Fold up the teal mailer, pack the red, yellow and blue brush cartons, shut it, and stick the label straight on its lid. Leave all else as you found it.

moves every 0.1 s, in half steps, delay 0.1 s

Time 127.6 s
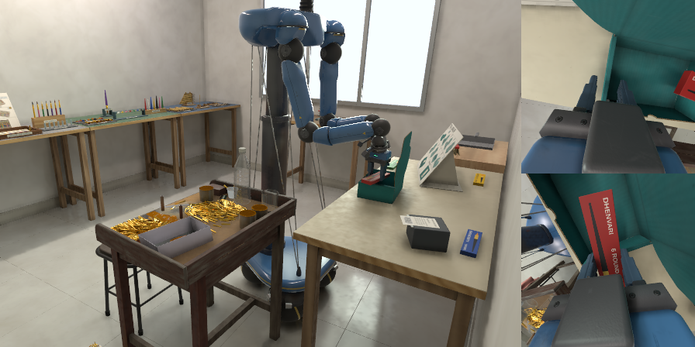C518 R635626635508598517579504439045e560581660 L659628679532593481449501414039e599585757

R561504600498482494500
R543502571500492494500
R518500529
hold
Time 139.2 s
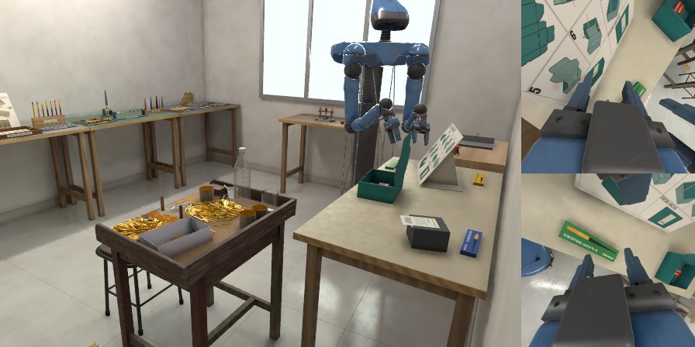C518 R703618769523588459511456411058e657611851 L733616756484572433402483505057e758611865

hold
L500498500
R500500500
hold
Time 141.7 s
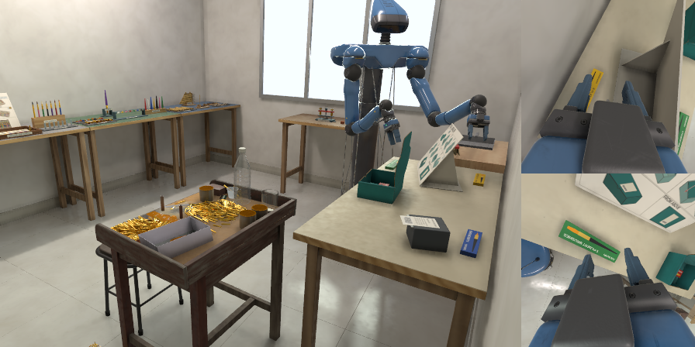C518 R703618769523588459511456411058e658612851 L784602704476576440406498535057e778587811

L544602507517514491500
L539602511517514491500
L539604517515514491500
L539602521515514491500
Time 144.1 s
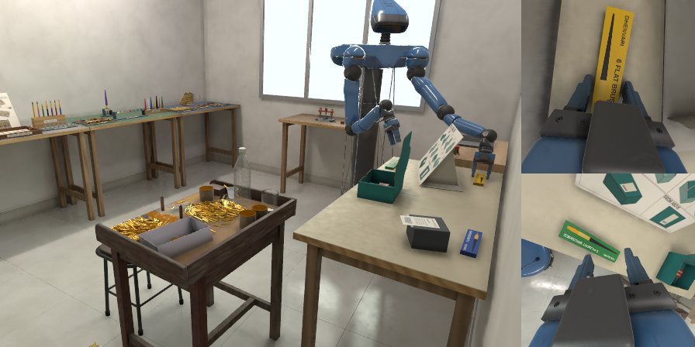C518 R703618769523588459511456411058e658612851 L796649708474588460417500555057e785577804

hold
hold
hold
hold
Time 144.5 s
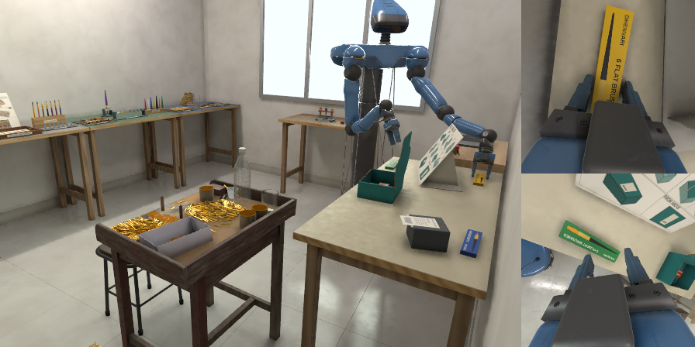C518 R703618769523588459511456411058e658612851 L796649708474588461417500555054e785577804

L500500500500500498497
hold
L500500500500500500497
hold
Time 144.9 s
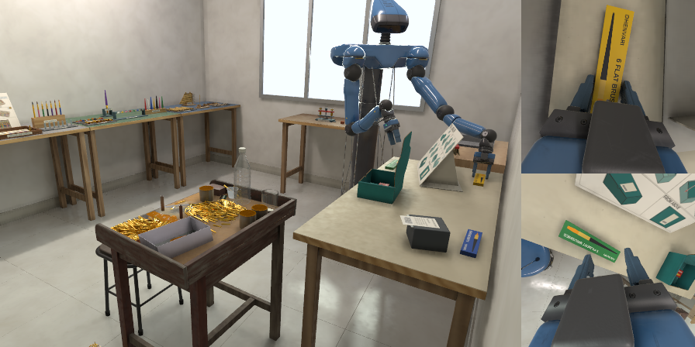C518 R703618769523588459511456411058e658612851 L796649708474588461417500555048e785577804

L500498500500500500497
hold
L500498500500500500497
hold
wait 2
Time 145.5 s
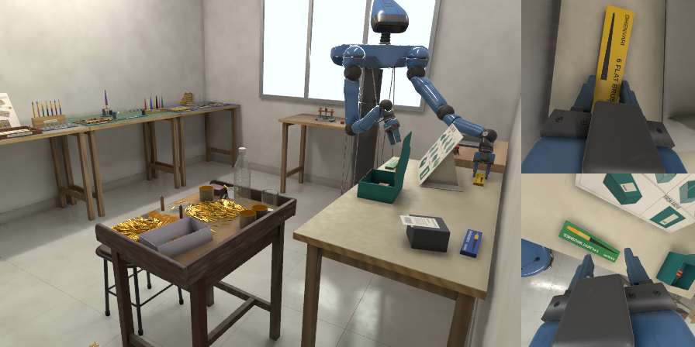C518 R703618769523588459511456411058e658612851 L797649708474588461417500555045e785577804

hold
R449498509 L504460506
R397496517 L503420508
R376494522 L489404489496496502500
R376494522 L472402466492492503500
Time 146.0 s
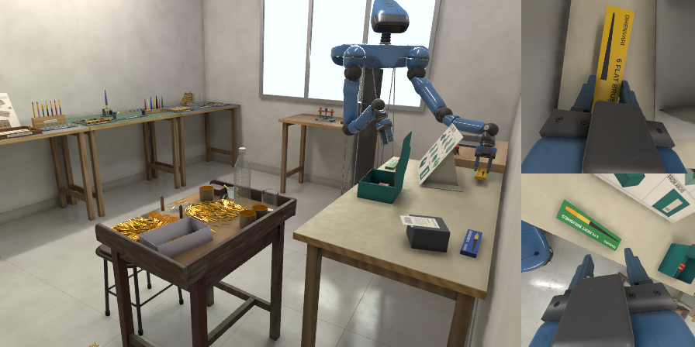C518 R685617772523588459511456411058e653613858 L796636708475588459416501554045e784581807

R378496520500508506500 L463402455490492505500
R381496518499514512500 L461404455489492507500
R380496520499518516500 L460402463489492507500
R378494522499522518500 L458400471489492507500
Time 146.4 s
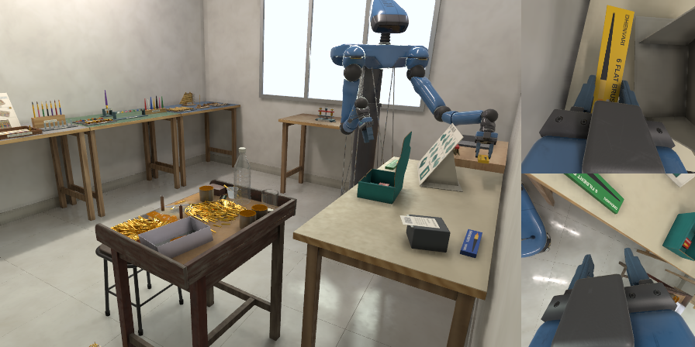C518 R659616776514589457506456411058e653613865 L788614698474583451412501548045e780578803

R376494522499522518500 L453398477489492507500
R376494520499522518500 L449398483491494509500
R376496520499524518500 L447402490491496509500
R376496520499524518500 L444406500491498509500
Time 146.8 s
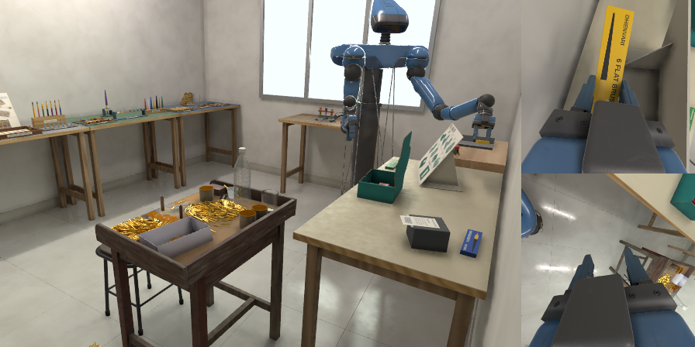C518 R632615781495589455497455411058e655613867 L777592695471578444410499544045e777575800

R378494520499522520500 L437412514491500509500
R378494520499522520500 L430418527493504510500
R376494520499524518500 L423432543495508510500
R376494520499524518500 L422448557497510510500
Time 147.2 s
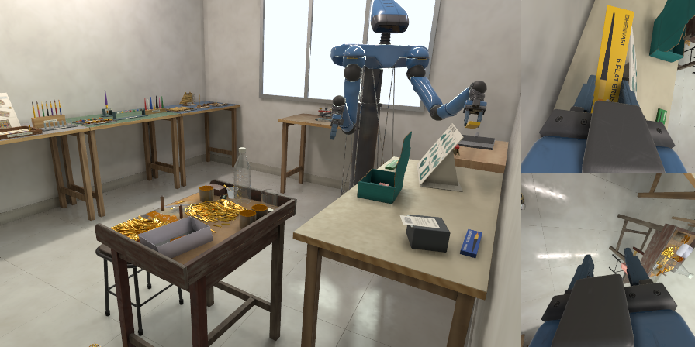C518 R606614785477587456488453413058e654613863 L762574701465572441411495546045e772577800

R376494520499522518500 L427474571499512508500
R384494518499520518500 L432496584500514504500
R429496513499514512500 L446522593502514500500
R476498506 L457540597504514496500
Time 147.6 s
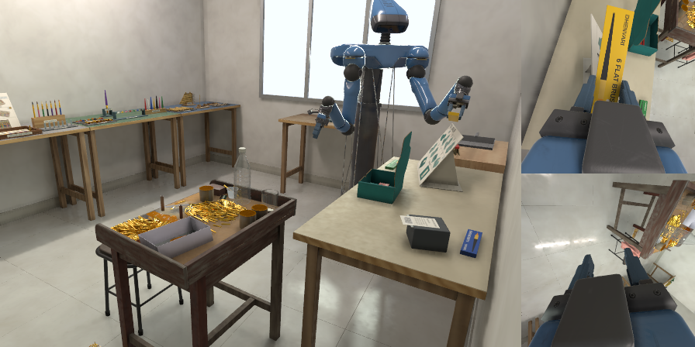C518 R583614789462583460481451415058e651613858 L747572718458571444416492554045e766586808

L469554596505514492500
L476562591505512490500
L476570587505510488500
L476574585505508488500
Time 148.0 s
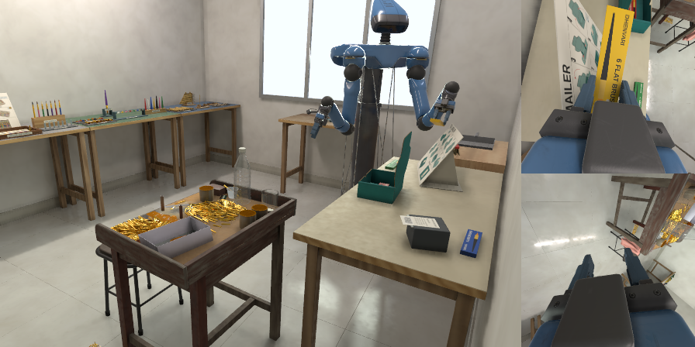C518 R583613789461583460481450415058e651613858 L741585738458576450420496560045e762599823

L478576585507506490500
L480576585509506491500
R500498500 L480574583509504491500
L484574583509502493500
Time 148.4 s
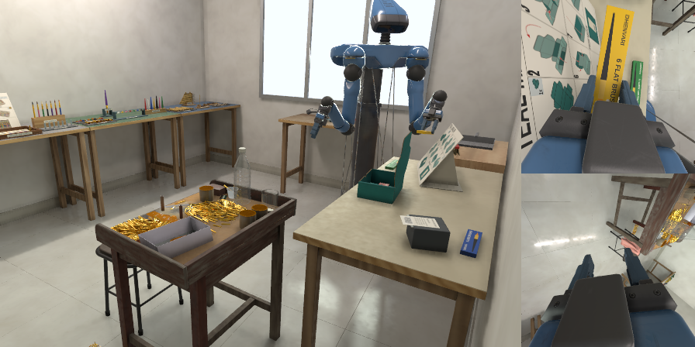C518 R583613789461583460481450415058e651613858 L736601757462581455422499563045e759608842

L486572585509502493500
L488570587511502491500
L492568590511502491500
R500500500 L496562584511502491500
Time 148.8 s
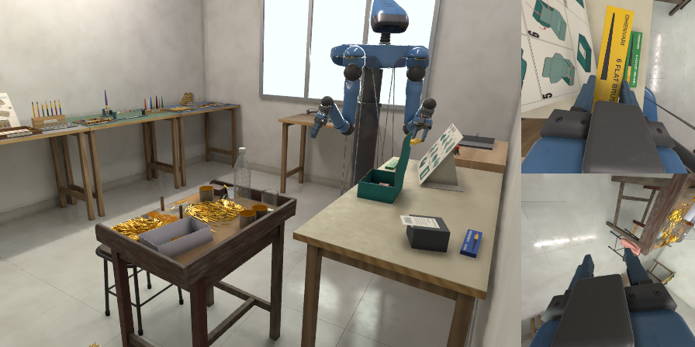C518 R583613789461583460481450415058e650613858 L734617776467586461423500564045e759613864

L500536552
L501510518502500498500
L500502500
hold
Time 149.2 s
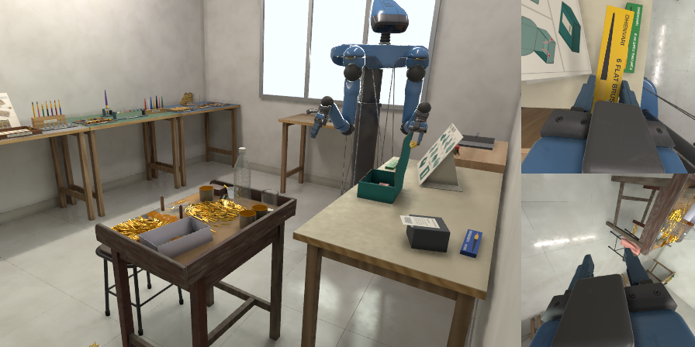C518 R583613789461583460481450415058e651613858 L734622783470588464423500564045e760613871

hold
hold
B500498502
B501491506
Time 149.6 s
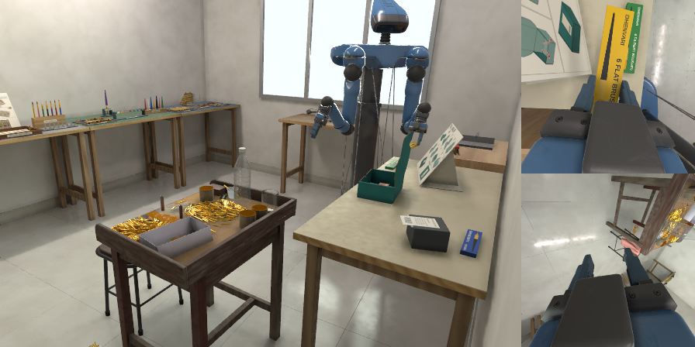C518 R583613789461583460481450415058e650613858 L734622783470588464423500564045e759613871

B503480512
B505469518
B507460523
B509453528
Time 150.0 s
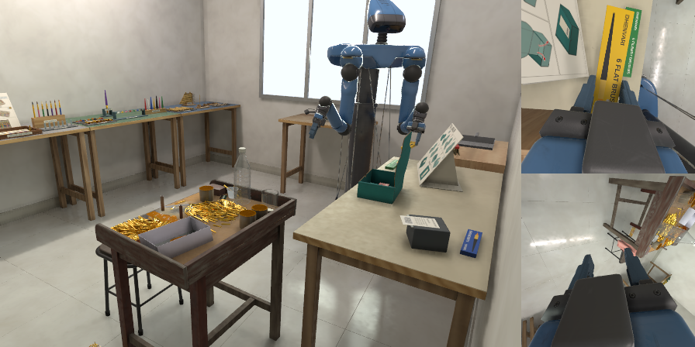C518 R577613780463583458486450414058e640613852 L728622781472588462420500560045e748613870

B510448532
B510444534
B511442535
B511442536
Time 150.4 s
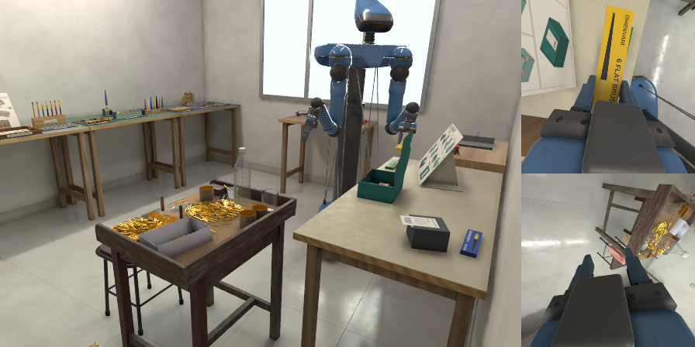C518 R564613759468583454495450413058e620613838 L714622776476588460414500552045e726613867

B511444535
B510447533
B509451530
B507458526
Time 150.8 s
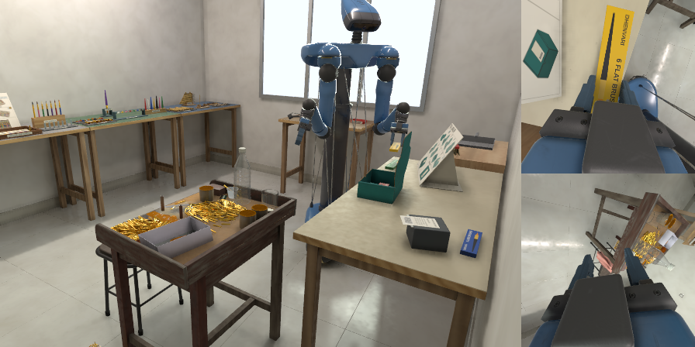C518 R554614738473583452504451413058e602613822 L702622770480588458409500542045e705613862

B506467521
B504476515
B502486509
B501495504
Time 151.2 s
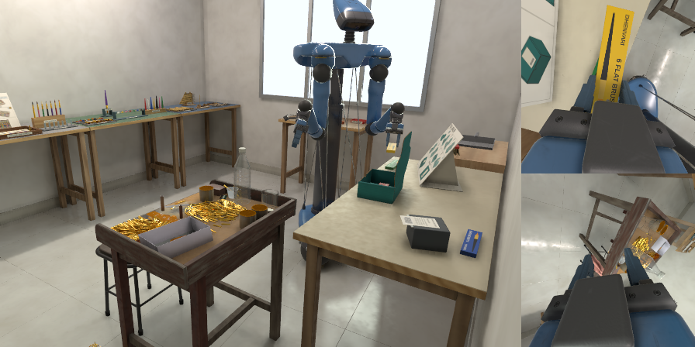C518 R551614727475583450508451413058e594613813 L696622767482588457407500538045e695613859

B502496504
B504490509
B506482515
B509475521
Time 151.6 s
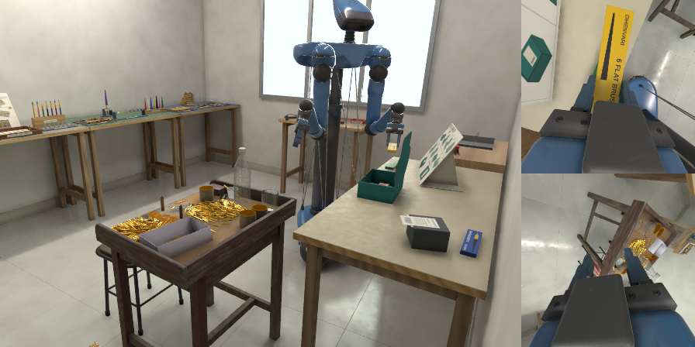C518 R553613723476583449510450414058e593613809 L697622767483588456406500535045e692613858

B512469526
B515463531
B517459536
B519455541
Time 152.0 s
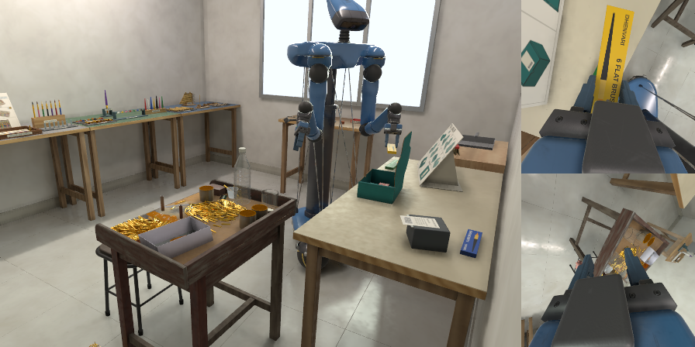C518 R553613703481583447518450415058e586613793 L693622760488588455404500526045e680613850

B521451545
B523446549
B525442552
B526440554
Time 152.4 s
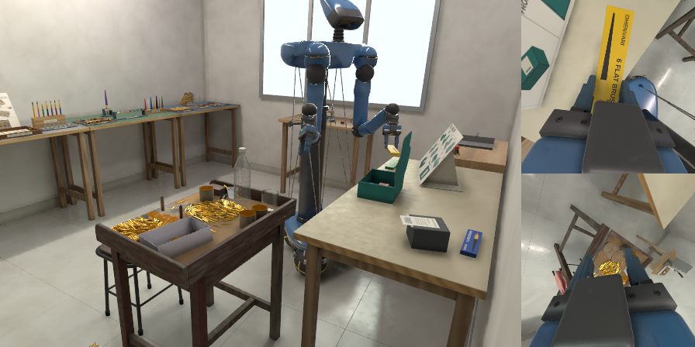C518 R560613673489583445531450419058e579613767 L690622750494588453401500512045e663613838

B527438555
B528436557
B529435559
B529435559
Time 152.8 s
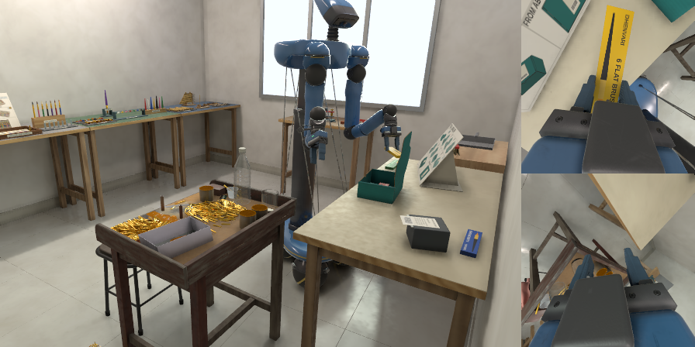C518 R573613638499583444544450425058e575613735 L688622737503588453400500494045e646613819

B528436558
B527437557
B527438556
B526440554
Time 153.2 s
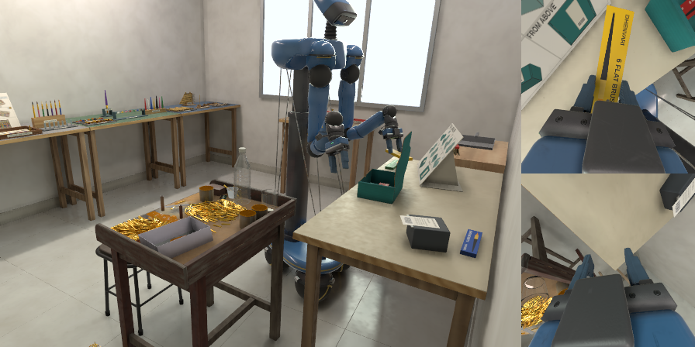C518 R593613607509583445557450434058e578613702 L688622725511588454403500477045e633613798

B525444551
B523447548
B521451544
B518455540
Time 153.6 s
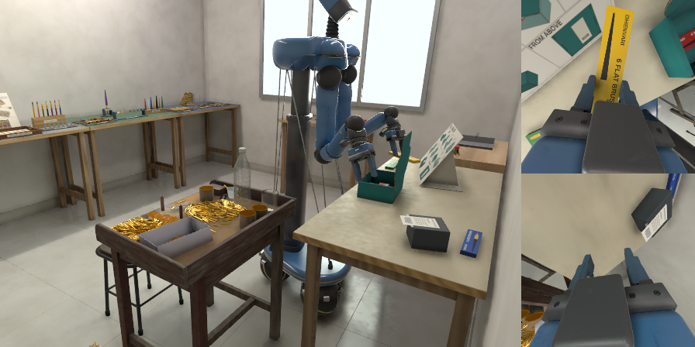C518 R614614583517583447566451444058e585613676 L690622714518588457407500462045e624613778

B516460535
B514466531
B512472526
B509478520
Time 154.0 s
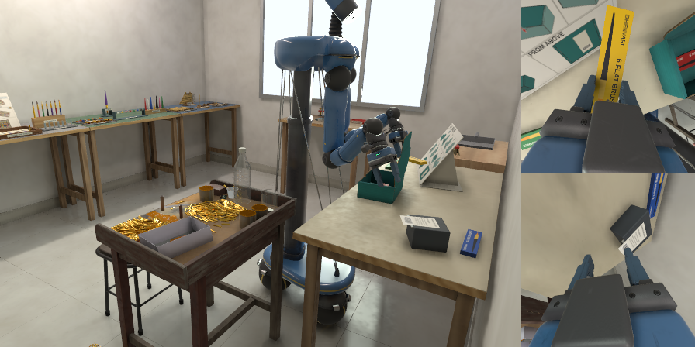C518 R629614570522583449571451450058e591613659 L692622707522588459411500454045e621613765

B506484514
B503490509
hold
hold
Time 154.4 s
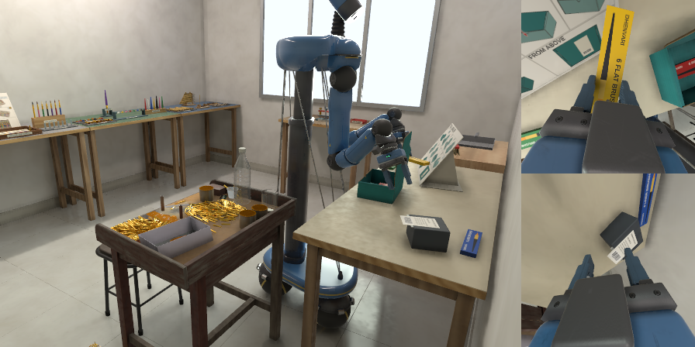C518 R634614566524583450573451452058e593613654 L693622705523588459413500451045e620613761

hold
hold
hold
hold
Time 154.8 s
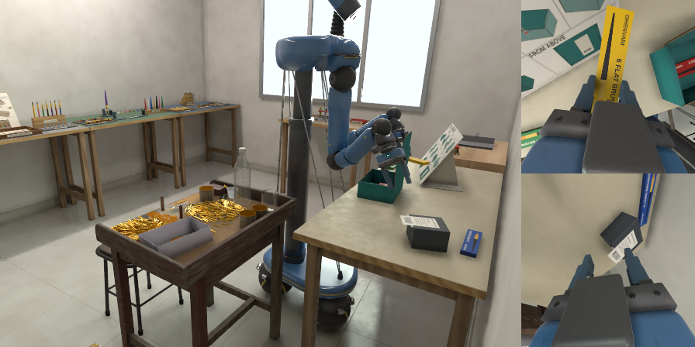C518 R634613567524583449573450453058e593613654 L693622706523588459413500451045e620613761

hold
hold
hold
R532508466512494507500 L464514532495520492500
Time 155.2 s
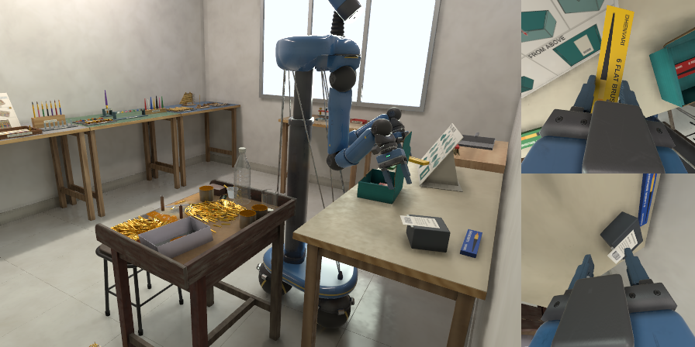C518 R634613567524583449573450453058e593613654 L693622706523588459413500451045e620613761

R567520432525488514500 L424528555491544483500
R578520419531480520500 L403524544491562481500
R576520421530474524500 L399512513493574483500
R578520421524476524500 L416494464497578488500
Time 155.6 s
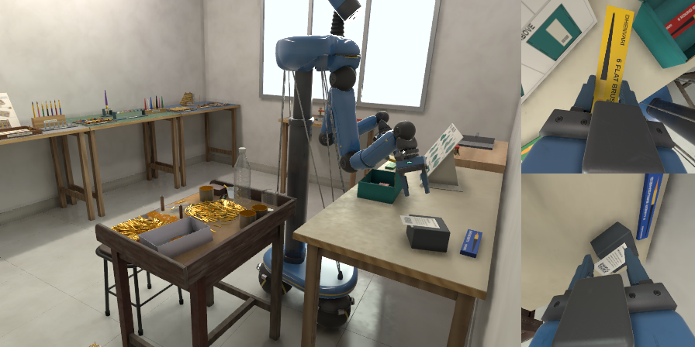C518 R649618551516594471585472456058e608606627 L674627714513583445401510492045e597610768

R577520423517484521500 L439478424500574494500
R575522429513496521500 L456470407502560498500
R575524435508506523500 L464468405502546500500
R572530451505514518500 L468470408502532502500
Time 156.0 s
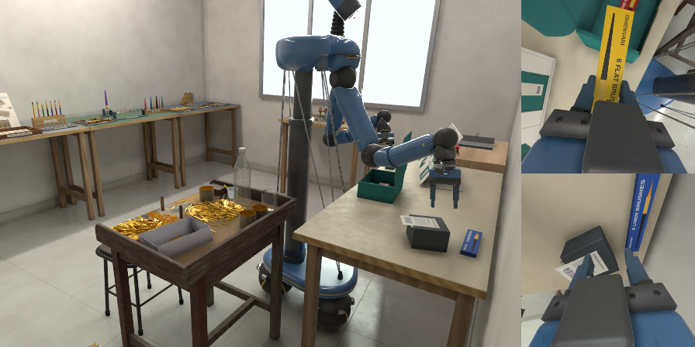C518 R666623535501599483590492457058e624592608 L663621696490583446408513537045e611613766

R570538467501520514500 L468476412500520502500
R571546481495522512500 L466484409500514502500
R576556499490518505500 L465498401506510506500
R571558513488514499500 L463516395513506509500
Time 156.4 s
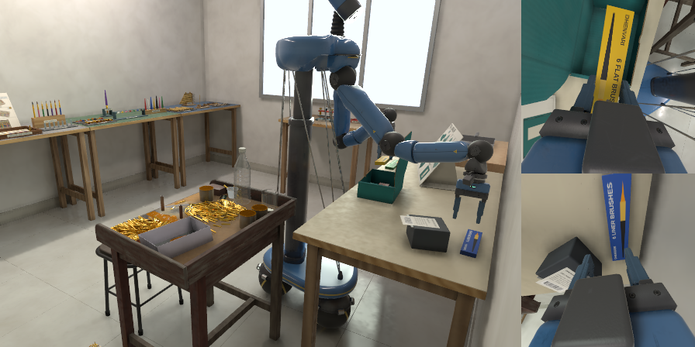C518 R682633530490598483583499445058e637579602 L655619676481584449413510549045e623613757

R541538511 L463536395517504509500
L466542411518502507500
L479526450
L493506483
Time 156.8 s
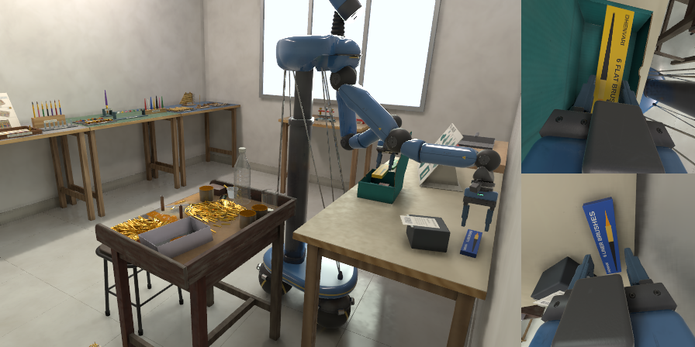C518 R687638531490597480582497442058e640578603 L649626659476588460414500551045e628611744

R500498502
hold
hold
hold
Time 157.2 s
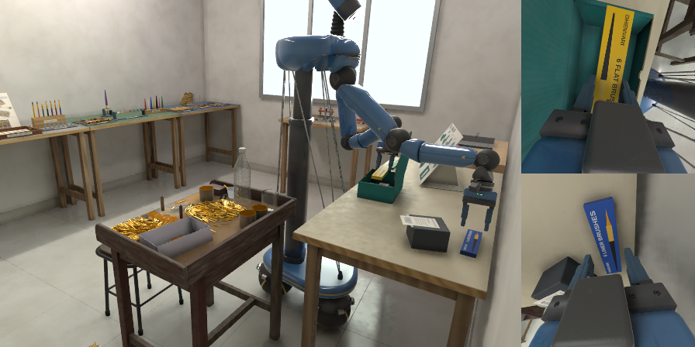C518 R687638532490597480582496442058e640578603 L649626659476588459414500551045e628611744

hold
R498500500 L498498498
R498500500
hold
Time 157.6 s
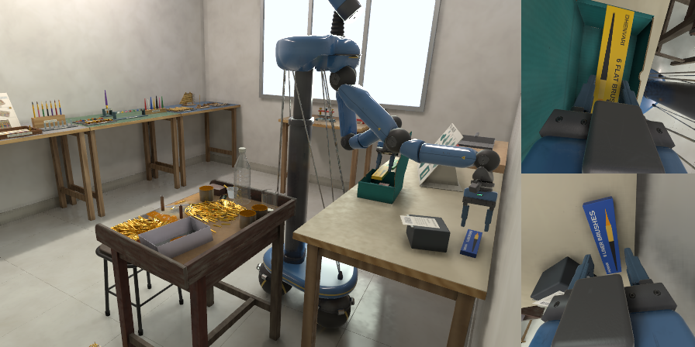C518 R687638532490597480582496442058e640578603 L649626658476588459414500551045e628611744

hold
L502530500
L502560502
R500498500 L502572504
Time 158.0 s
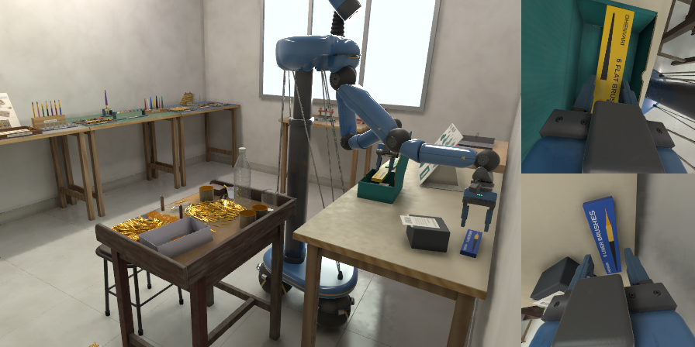C518 R687638531490597480582496442058e640578603 L649633658476588459414500551045e627611746

L502568504
L500550502
L500528500
L500512500
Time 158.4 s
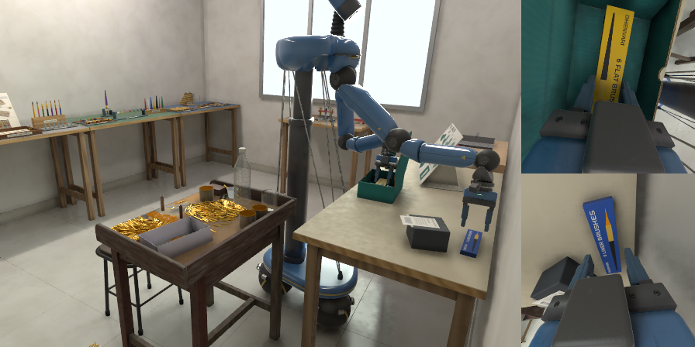C518 R687638532490597480582496442058e640578603 L649644659476588459414500551045e625612750

hold
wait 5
L500498502
hold
hold
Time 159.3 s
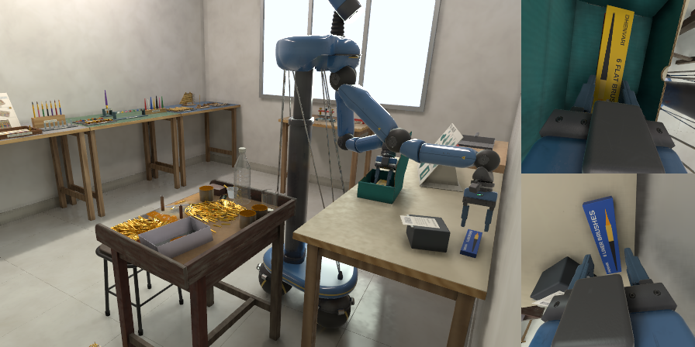C518 R687638531490597480582496442058e640578603 L649644659476588459414500551045e625612750

hold
R509530509500502500497 L500500500500500500513
R517560517 L500494500
R513556513 L502466502
R506536504498498500497 L504434504
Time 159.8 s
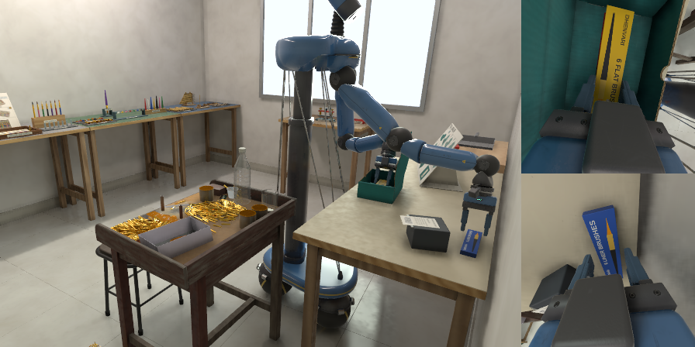C518 R689647534489597480581497442055e642576603 L649643659476588459414500551054e625612750

R500516500 L504420506
R498504500500500498497 L502424506
L500454504
R500498500500500500497
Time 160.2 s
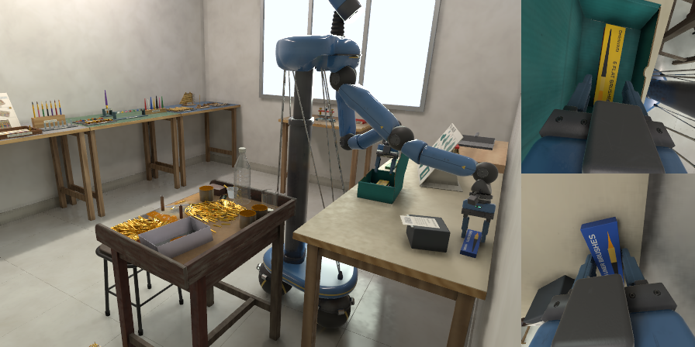C518 R689650534490597480581496442049e642576603 L650627660477588459414501551058e628611745

L500500500
R502498500500500500497
hold
L500498500
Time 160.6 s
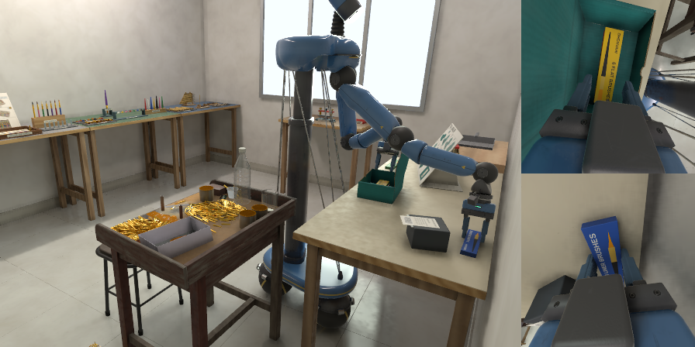C518 R690650534490597480581496442045e642575603 L650626660476588459414500551058e628611745

R498492502e500494500 L500492500e500494498
R498482502e500482500 L500482500e500482500
R500468500e500468500 L500470500e500468500
R500458500e500462500 L498458502e500462500
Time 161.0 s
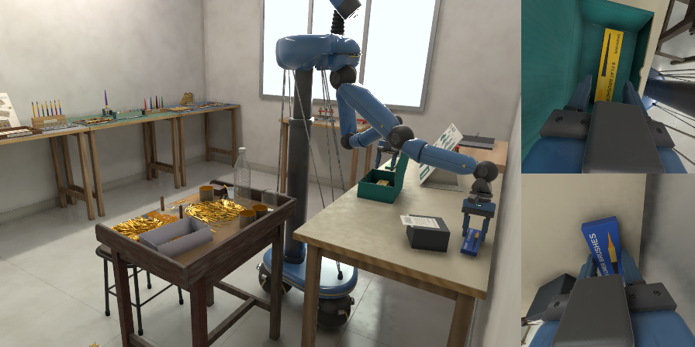C518 R689647534490597480581496442045e642572603 L650624660476588459414500551058e628607745

R500448500e498462502 L498448502e502458496
R498450502e498462502 L500450500e502458496
R500452502e500460502 L500454500e502458498
R500456500e500458500 L500458500e500458498
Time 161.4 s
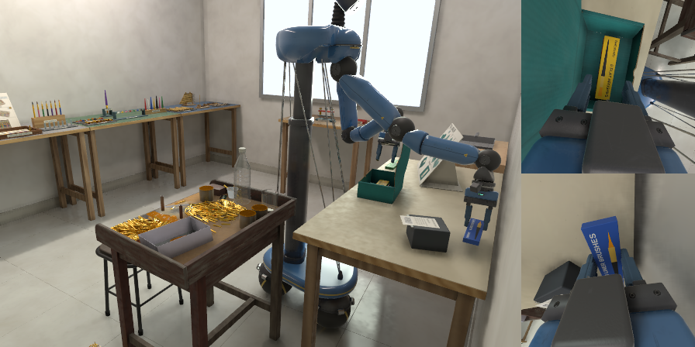C518 R689636534490597480581496442045e642563603 L650613660476588459414500551058e629598745

R500458500e500458500 L500460500e500458500
R500460500e500458500 L500460500e500458500
R500460500e502458500 L500460502e500460500
R500460500e500460500 L500460502e500460500
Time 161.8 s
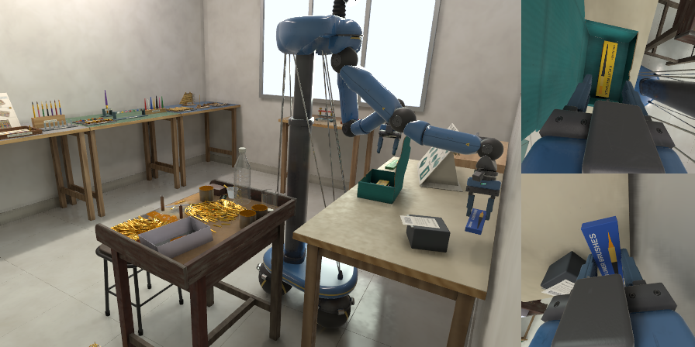C518 R690627534490597480581496442045e642554603 L650604660476588459414500551058e629589745

R500458500e500460500 L500458500e500460498
R500458500e500460500 L500458500e500460498
R500462500e500460500 L498462500e500460500
R498462500e500460500 L498464500e500460502
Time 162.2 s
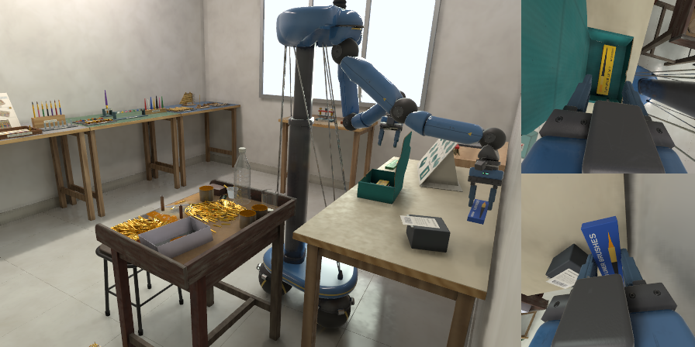C518 R690618534490597480581496442045e642545603 L650595660476588459414500551058e629580745

R498462500e500458500 L500466500e498460502
R500472502e502456498 L500472502e498462504
R500484502e502472498 L500484502e498476504
hold
